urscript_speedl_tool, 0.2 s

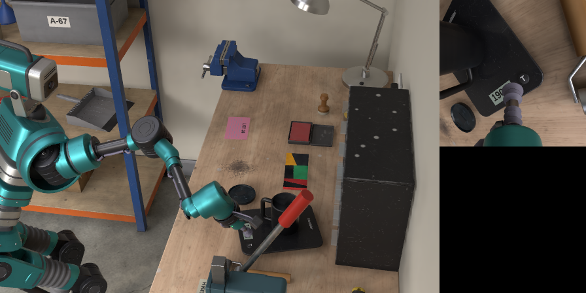R 17 1183 1150, 46 87 19, -31 36 -88, 40. Camera 2134, -3 61 79, 100 5 0

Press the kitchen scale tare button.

speedl(in_tool([0.022, -0.019, -0.109, 0.00, 0.00, 0.00]), a=5)
rq_move(0)
